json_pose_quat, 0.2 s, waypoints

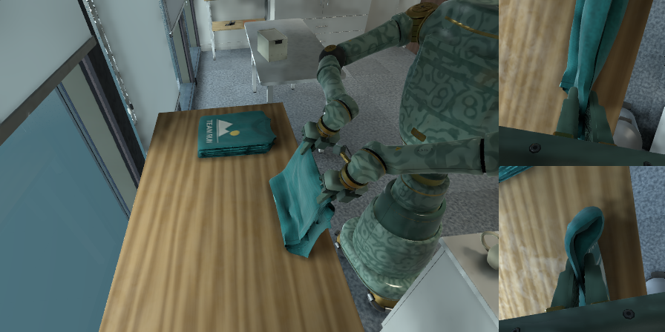R 515 -93 997, 29 -33 -90, -91 18 -36, 8. L 563 118 996, 28 -34 -90, -92 19 -36, 9. Base. Camera 902 560 1617, -20 -71 -68, -95 31 -4
{"right": {"position": [0.515, -0.093, 0.997], "rotation": [0.012, -0.598, 0.769, -0.227], "gripper": 0.008}, "left": {"position": [0.563, 0.118, 0.996], "rotation": [0.008, -0.597, 0.770, -0.225], "gripper": 0.009}, "base": [0.000, 0.000, 0.000]}

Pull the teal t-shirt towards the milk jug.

{"right": {"position": [0.522, -0.094, 1.015], "rotation": [-0.005, -0.603, 0.770, -0.208], "gripper": 0.006}, "left": {"position": [0.570, 0.117, 1.014], "rotation": [-0.007, -0.602, 0.772, -0.205], "gripper": 0.004}}
